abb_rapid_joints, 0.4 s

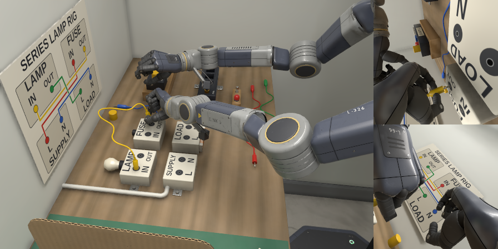R joints 32 42 -38 47 127 -37 -130, 738 -217 144, 83 20 -52, 32 59 74, 15, tips 17 26 106, 17 68 108, 6 43 75, -10 40 66, -21 39 59. L joints -9 62 -81 32 56 -6 -57, 708 -139 69, 84 0 -54, 0 100 0, 1, tips 18 -34 106, 19 -56 108, 7 -45 63, -10 -43 56, -22 -42 51. Torso joints 588. Base. Camera 467 650 698, 11 -77 -63, -99 -13 -1
T_ROB_R: MoveAbsJ [31.9,41.8,-38.2,47.3,127.3,-36.5,-129.6], vmax, fine, tool0;
T_ROB_R: g_MoveTo 15.1;
T_ROB_R: Set_thumb [17.3,25.7,106.2];
T_ROB_R: Set_index [17.1,68.2,107.7];
T_ROB_R: Set_middle [6.2,43.3,74.6];
T_ROB_R: Set_ring [-9.7,40.4,66.0];
T_ROB_R: Set_little [-21.2,39.4,59.4];
T_ROB_L: MoveAbsJ [-9.5,62.1,-81.5,32.3,56.2,-6.3,-57.1], vmax, fine, tool0;
T_ROB_L: g_MoveTo 1.4;
T_ROB_L: Set_thumb [18.2,-34.3,105.9];
T_ROB_L: Set_index [18.6,-56.3,107.7];
T_ROB_L: Set_middle [6.7,-45.2,62.7];
T_ROB_L: Set_ring [-10.4,-43.2,55.6];
T_ROB_L: Set_little [-21.9,-41.9,50.8];
Set_torso [587.9];
Set_base [0.0,0.0,0.0];

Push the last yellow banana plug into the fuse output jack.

T_ROB_R: MoveAbsJ [31.8,41.8,-38.2,47.2,127.3,-36.5,-129.6], vmax, fine, tool0;
T_ROB_R: g_MoveTo 15.3;
T_ROB_R: Set_thumb [17.2,25.5,106.3];
T_ROB_R: Set_index [16.5,68.8,107.3];
T_ROB_R: Set_middle [6.2,43.7,74.1];
T_ROB_R: Set_ring [-9.8,40.5,65.8];
T_ROB_R: Set_little [-20.9,39.3,59.4];
T_ROB_L: MoveAbsJ [-9.9,62.0,-82.0,31.6,57.0,-5.7,-57.4], vmax, fine, tool0;
T_ROB_L: g_MoveTo 0.5;
T_ROB_L: Set_thumb [20.9,-52.2,95.0];
T_ROB_L: Set_index [22.3,-39.2,96.6];
T_ROB_L: Set_middle [6.8,-44.4,63.2];
T_ROB_L: Set_ring [-10.1,-42.7,55.6];
T_ROB_L: Set_little [-21.5,-41.8,50.8];
